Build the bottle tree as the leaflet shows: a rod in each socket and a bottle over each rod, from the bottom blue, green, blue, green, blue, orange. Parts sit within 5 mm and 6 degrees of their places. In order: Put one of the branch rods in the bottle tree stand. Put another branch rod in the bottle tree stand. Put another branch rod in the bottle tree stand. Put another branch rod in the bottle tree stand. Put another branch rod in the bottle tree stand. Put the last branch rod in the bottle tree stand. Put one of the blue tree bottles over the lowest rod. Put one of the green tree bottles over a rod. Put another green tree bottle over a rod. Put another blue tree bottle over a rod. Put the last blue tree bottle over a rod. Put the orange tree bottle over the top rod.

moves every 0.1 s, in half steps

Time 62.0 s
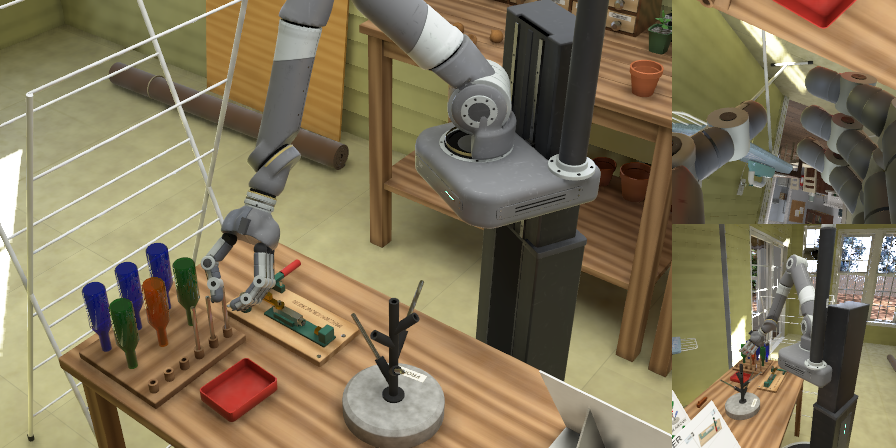C535 R443788604467576444592514464025t500475676i530523678m500523678r470523678e500646669

R468512523503534484500
R468512523503534484500
R468512523503534484500
R468512523503534484500
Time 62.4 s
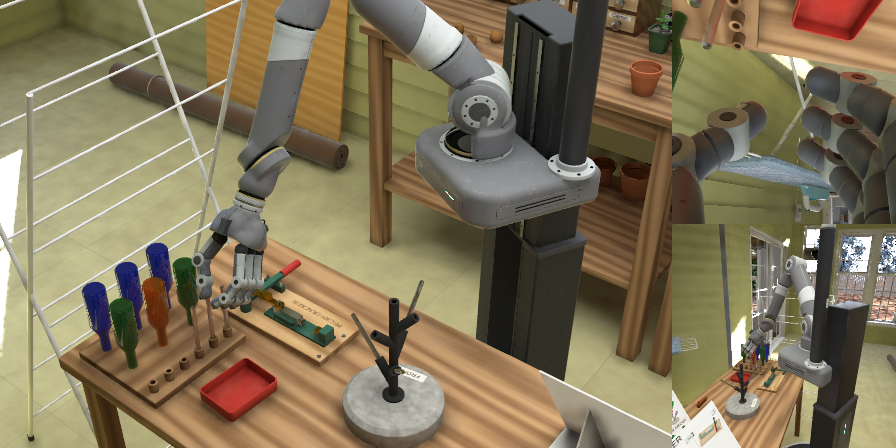C535 R436791610463581454581504442025t500475676i530523678m500523678r470523678e498648668

R466512522503534484500
R468512523503532484500
R467512525503534484500
R468512523502534486500
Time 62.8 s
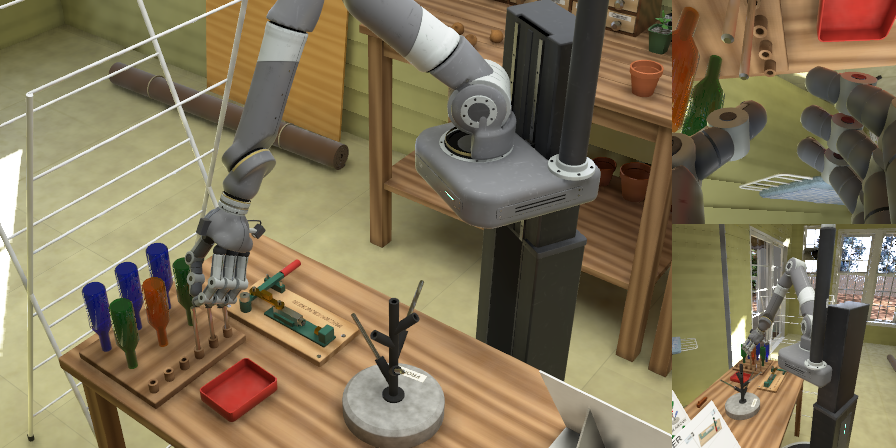C535 R429794615464586465563495423025t500475676i530523678m500523678r470523678e496650669

R472510518503528488500
R477508516503522488500
R478506514502520490500
R480506515501518492500
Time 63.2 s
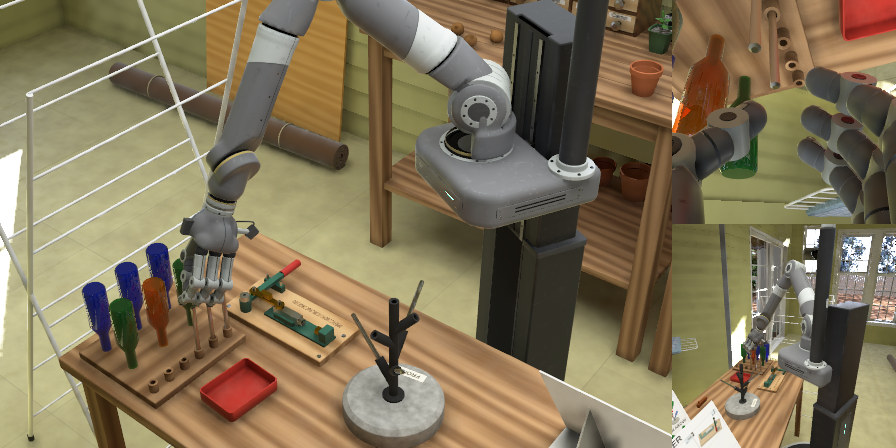C535 R423796619466590473547492412025t500475676i530523678m500523678r470523678e494653670

R489504506502512496500
R497502503501504498500
hold
hold
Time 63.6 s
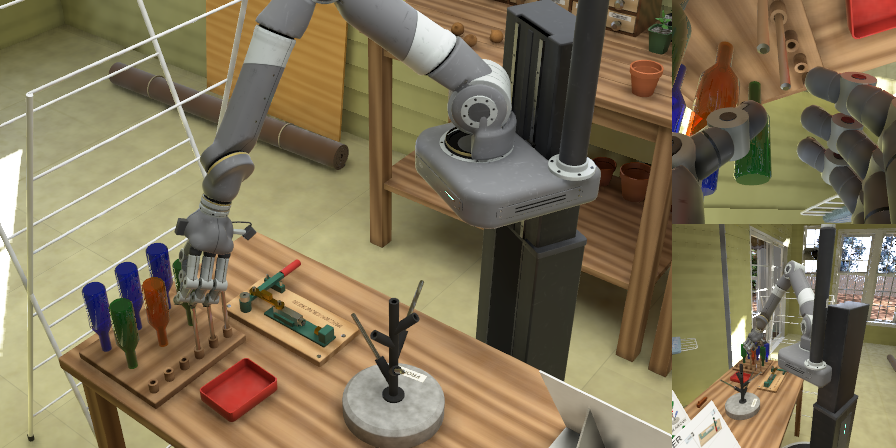C535 R422797620467591475542491410025t500475676i530523678m500523678r470523678e493654670

hold
hold
R502524496
R502550496
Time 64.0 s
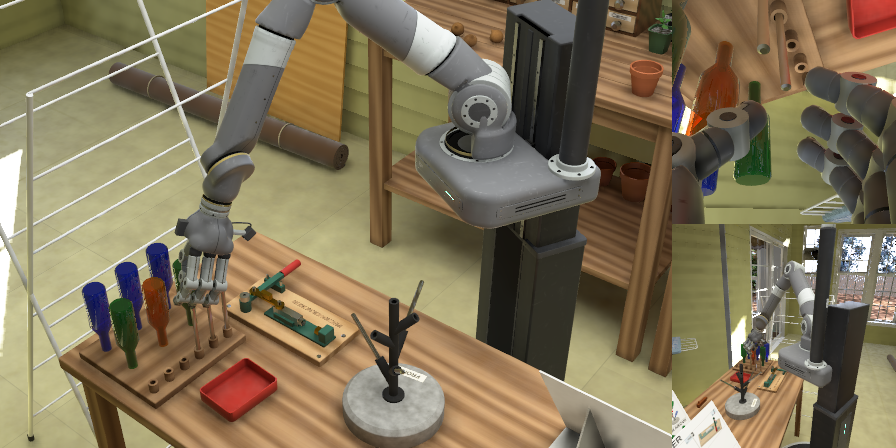C535 R422799620467591475542491410025t500475676i530523678m500523678r470523678e492655668

R501566494
R502566496t500504500i500496500m500495500r500497500
R502558501t500505500m500494500r500496500
R500546500t500505500i500495500
